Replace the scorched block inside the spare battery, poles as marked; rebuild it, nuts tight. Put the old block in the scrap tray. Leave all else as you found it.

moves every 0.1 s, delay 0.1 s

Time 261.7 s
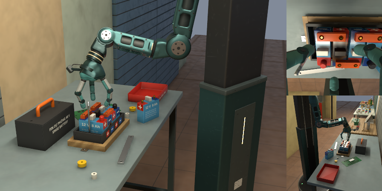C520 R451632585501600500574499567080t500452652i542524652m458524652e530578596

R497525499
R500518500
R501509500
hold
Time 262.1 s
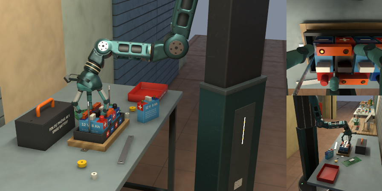C520 R450640585500600500575500566080t500452652i542524652m458524652e529578596

hold
R500500500
Rt500503500i498499500m502499500
Rt500508500i493496500m507496500
R500500500t500512500i490494500m510494500
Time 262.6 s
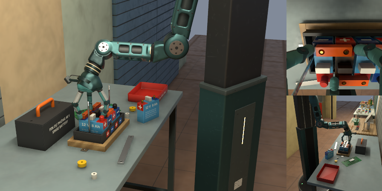C520 R450640585500600500575500566077t500453652i541524652m459524652e529578596

Rt500502500i498499500m502499500
Rt500507498i491495498m508496498
Rt500514496i481489494m515491495
Rt500520494i475486491m521488492
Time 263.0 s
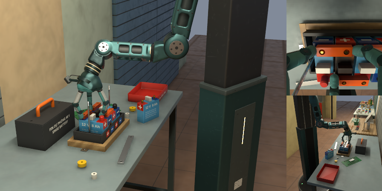C520 R450640585500600500575500566066t500457652i537521652m468519652e529578596

R500498500
R500497500t500524494i472484490m511494496
R500495500t500524493m503498500
R500493500t500523494m499500502
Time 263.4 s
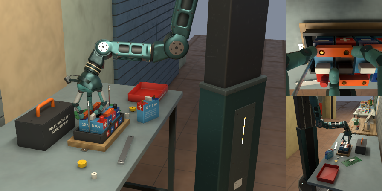C520 R450640585500600500575500566050t500459652i536521652m485508645e529578596

R501491500i473483490
R501491500i473482490m504498498
R500490500i473482490
R500491500i473482490
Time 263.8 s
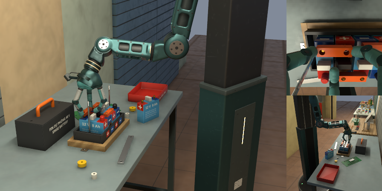C520 R450637585500600500575500566050t500459652i536521652m486508646e530578596

Ri473482490
R501499500i473483490
Ri473483490
Ri473483490m499500500
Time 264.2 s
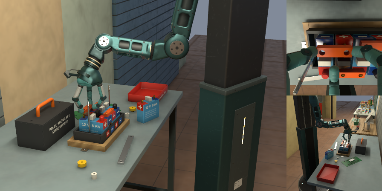C520 R450635585500600500575500566048t500459652i536521652m489507644e530578596

R500499500i473483490
R500492500i473483490
R498484500i473483490
R492479501500498500500i473483490
R483480502500497500500i473483490
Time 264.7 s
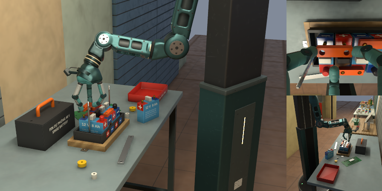C520 R450631585500600500575500566048t500459652i536521652m488507644e528578596

R467487502500495500500i473483490
R455494501500494499500i473483490
R455498492500494499500i473483490
R464500481500495500500i473483490
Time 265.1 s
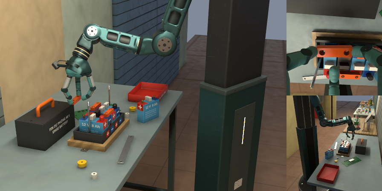C520 R435626585501600500570500572048t500459652i536521652m488507644e511573596

R479505469500495500500i473483490
R493512461499494501500i473483490
R505522458499493501500i473483490
R512531460499493500500i473483490
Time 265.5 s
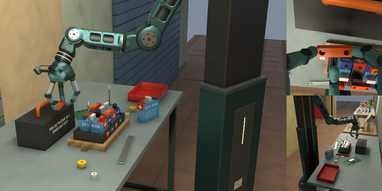C520 R428630572501600499563500577048t500459652i536521652m488507644e504570591

R515538463499494500500i473483490
R517540466499494500500i473483490
R518541468499493500500i473483490
R516540470499493501500i473483490
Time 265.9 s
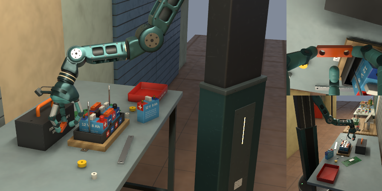C520 R434646556502600499556500583048t500459652i536521652m488507644e504569586

R512537477499494501500i473483490
R507532487499496500500i473483490
R503524495i473483490
R501515499500499500500
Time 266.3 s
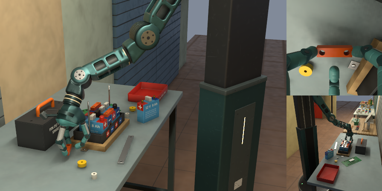C520 R439661548502600498549501587048t500459652i536521652m488507644e496563580

R501507501
hold
hold
Rt500517496i479487494
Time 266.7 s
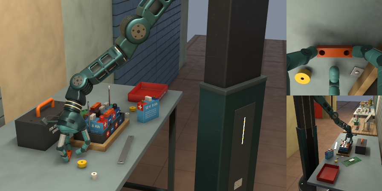C520 R439663548501600498549501587048t500459652i536521652m488507644e492561579

Rt500506499i493495499
Rt500499500i501500500
Rt500499500m499501500
Rt500499500i501501500m498501501
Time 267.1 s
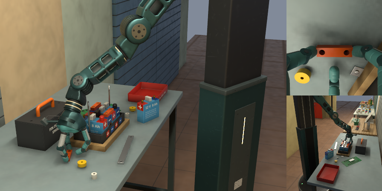C520 R439663548502600498549501587052t500456653i538522652m488507644e493561579

Rt500498500i501501500m497502501
Rt500495500i504502500m491505503
Rt500491499i508504500m480511505
Rt500494500i506503500m477513506
Rt500499500i502501500m481511504
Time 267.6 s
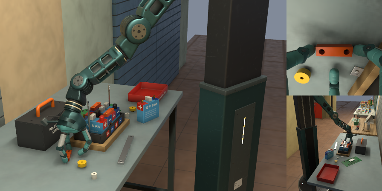C520 R439663548502600498549501587070t500449652i543525652m475515649e493561579

R499499500t500503500i498499500m488507502
R499492499t500503500i497498500
R500483499m497502501
R506476500500502500500
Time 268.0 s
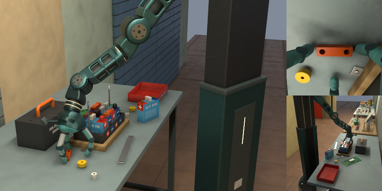C520 R438661548502600498549501587080t500451652i543525652m459523652e498565581

R509471500500503500500
R514468500500504500500
R523465498501505500500
R533463498501506500500
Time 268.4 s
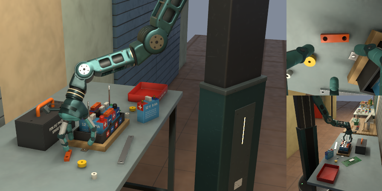C520 R443649548502600498553501585080t500451652i542524652m458524653e514574585

R538462502500507500500
R538464509500507500500
R534471522501506500500
R529479535501506500500
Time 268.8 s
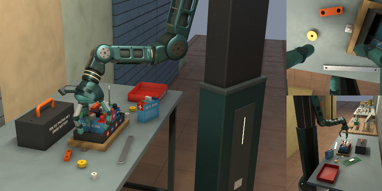C520 R459633550501600499561501579080t500451652i542524652m458524653e532579591

R521488545500507500500
R515495551500507500500
R511499554501506500500
R510501553501506500500
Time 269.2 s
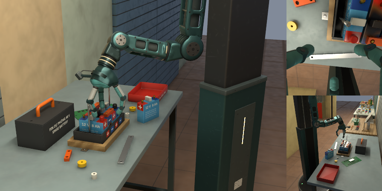C520 R467629570500600499568501573080t500451652i542524652m458524653e545579596

R509505547501506500500
R507511538501505500500
R504519523502503500500
R501525510501502500500
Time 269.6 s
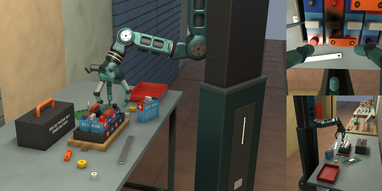C520 R471632588500600499574501567080t500451652i542524652m458524653e550579595

R500523503
R500516500
R500508499
R500503500
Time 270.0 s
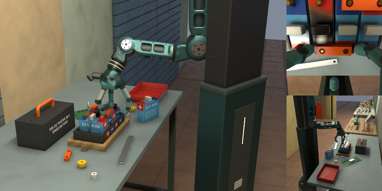C520 R471640589500600500575500566080t500451652i542524652m458524653e550579595

hold
hold
Rt500503500i497498500m503498500
Rt500509500i492496500m508496500
Rt500512500i490494500m510494500
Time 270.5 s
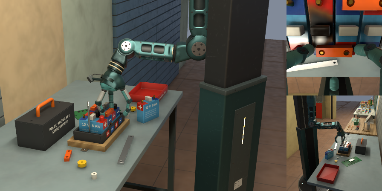C520 R471641589500600500575500566077t500453652i541523652m460523653e550579595

Rt500502500i497498500m503498500
Rt500508498i488493497m510494497
Rt500516495i478488493m517490493
Rt500520494i475485491m521488492
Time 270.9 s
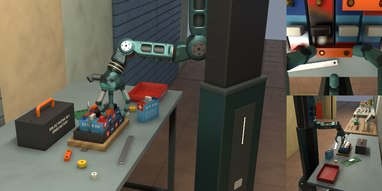C520 R471641589500600500575500566064t500457652i537521652m470518651e550579595

R500498500m514492494
R500496500t500523494i472484490m509495497
R500494500
R500493500m502499500
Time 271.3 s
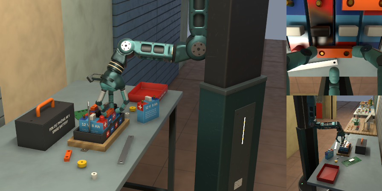C520 R471640589500600500575500566049t500458652i536521652m488507644e550579595

R500491500
R500490500
R500490500
R501491500
